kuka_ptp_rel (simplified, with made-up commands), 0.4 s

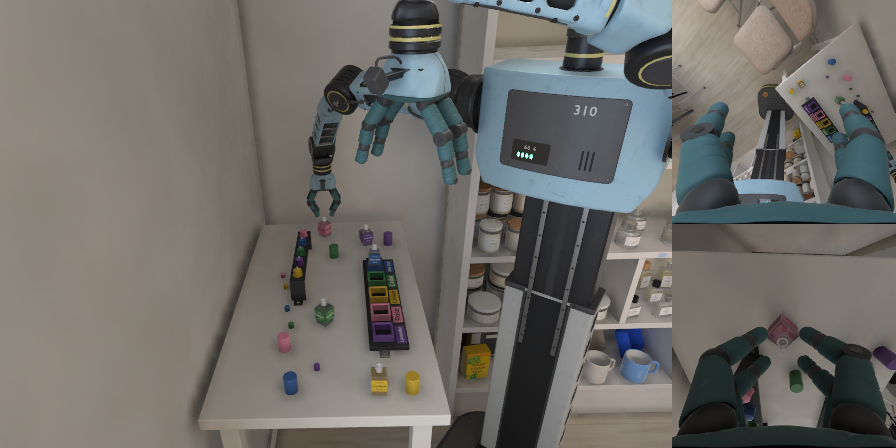R joints -32 95 -85 59 -137 -44 105, -35 -714 99, 0 0 -100, -66 75 0, 32, tips 19 -24 131, 19 24 131, -19 23 131, -19 -24 131. L joints 126 -14 -103 41 -51 103 -34, 466 -91 543, 0 0 -100, 0 -100 0, 112, tips 19 66 131, 19 -66 131, -19 -66 131, -19 66 131. Torso joints 894. Base. Camera 953 201 741, -67 -59 -46, -64 77 -4

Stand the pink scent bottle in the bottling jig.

R: PTP_REL {A1 0.67, A2 -1.65, A3 1.28, A4 -1.60, A5 -2.62, A6 1.46, A7 0.12}
L: PTP_REL {A1 0.04, A2 -0.03, A3 0.02, A4 0.01, A5 0.01, A6 0.01, A7 0.05}
